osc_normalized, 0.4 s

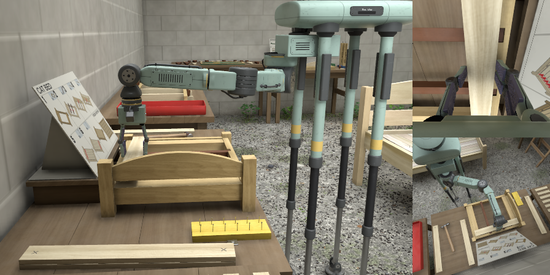R 788 330 109, 0 2 -100, 100 0 0, 56. Base. Camera 647 1587 489, -7 -96 -26, -100 8 -1

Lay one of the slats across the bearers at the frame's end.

[0.004, -0.039, -0.035, 0.000, 0.000, 0.000, 0.26, 0.000, 0.000, 0.000]
